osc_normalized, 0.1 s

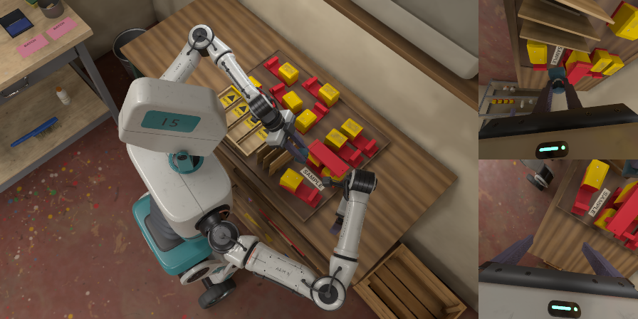R 420 -340 193, 0 0 -100, 87 50 0, 128. L 447 -100 185, 35 -54 -77, 83 56 0, 28. Base. Camera -70 -527 1458, 23 38 -90, 84 -54 -2

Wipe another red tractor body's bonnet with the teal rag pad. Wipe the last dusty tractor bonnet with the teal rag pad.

[0.000, 0.000, 0.000, 0.000, 0.000, 0.000, -1.00, 0.078, 0.012, 0.014, 0.000, 0.000, 0.000, 0.62, 0.000, 0.000, 0.000]
